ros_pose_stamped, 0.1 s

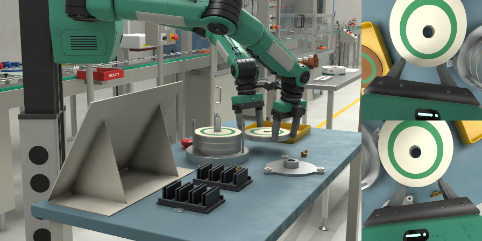R 684 -129 64, -10 15 -98, 79 61 1, 78. L 593 -10 60, 11 -15 -98, -79 -62 0, 79. Base. Camera 343 -1879 477, 0 98 -20, 100 -1 0
right_pose: {position: {x: 0.6844, y: -0.1293, z: 0.0641}, orientation: {x: -0.441, y: -0.893, z: -0.044, w: 0.080}}
right_gripper: {position: 0.0782}
left_pose: {position: {x: 0.5929, y: -0.0105, z: 0.0600}, orientation: {x: 0.895, y: -0.436, z: 0.083, w: 0.041}}
left_gripper: {position: 0.0788}
base: {forward: 0.0000, left: 0.0000, turn_left: 0.000}

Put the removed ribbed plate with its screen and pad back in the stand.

right_pose: {position: {x: 0.6556, y: -0.1375, z: 0.1094}, orientation: {x: -0.489, y: -0.866, z: -0.052, w: 0.091}}
right_gripper: {position: 0.0769}
left_pose: {position: {x: 0.5851, y: -0.0211, z: 0.1088}, orientation: {x: 0.867, y: -0.487, z: 0.092, w: 0.051}}
left_gripper: {position: 0.0774}
base: {forward: 0.0001, left: 0.0000, turn_left: 0.000}
